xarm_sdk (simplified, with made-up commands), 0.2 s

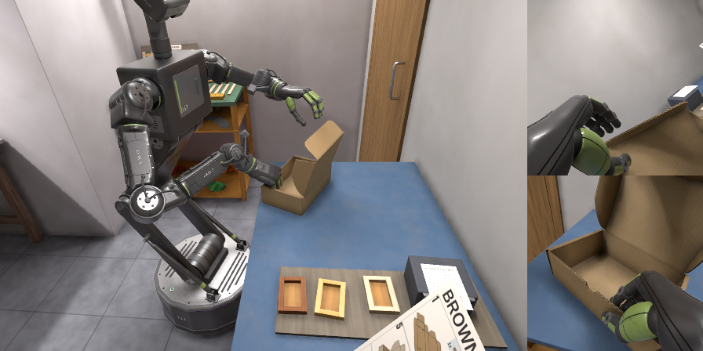R 404 -32 44, -5 43 -90, 99 14 2, 0, tips 23 42 123, 23 55 126, 3 48 124, -12 47 122, -24 48 108. L 519 28 276, 55 -27 -79, -79 13 -60, 40, tips 15 -20 124, 22 -74 126, 5 -74 125, -12 -75 122, -27 -77 110. Base. Camera 747 -930 694, -33 78 -54, 93 35 -6
right.set_servo_cartesian([403.6, -32.2, 43.7, 178.9, -25.5, 98.8])
right.set_gripper_position(0)
right.move_thumb(23.2, 42.2, 122.6)
right.move_index(22.6, 54.6, 125.9)
right.move_middle(2.9, 48.2, 123.8)
right.move_ring(-12.1, 47.0, 121.6)
right.move_little(-24.0, 48.1, 108.5)
left.set_servo_cartesian([518.8, 28.2, 276.0, -143.0, -7.9, -105.4])
left.set_gripper_position(351)
left.move_thumb(15.0, -19.6, 124.3)
left.move_index(21.5, -74.4, 125.6)
left.move_middle(4.5, -74.1, 125.5)
left.move_ring(-12.3, -74.8, 121.7)
left.move_little(-27.5, -77.2, 109.7)
base.move(0.0, 0.0, 0.0)

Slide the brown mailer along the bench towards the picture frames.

right.set_servo_cartesian([408.1, -48.2, 29.6, 180.2, -24.7, 97.2])
right.move_thumb(20.3, 77.1, 101.3)
right.move_index(18.8, 30.7, 113.9)
right.move_middle(4.8, 39.7, 119.2)
right.move_ring(-12.1, 47.5, 121.6)
right.move_little(-27.9, 49.6, 109.7)
left.set_servo_cartesian([520.7, 22.9, 274.9, -143.2, -7.6, -105.4])
left.set_gripper_position(354)
left.move_thumb(15.3, -20.0, 124.3)
left.move_middle(4.5, -74.2, 125.4)
left.move_little(-27.5, -77.4, 109.6)
base.move(10.4, -48.1, 2.5)
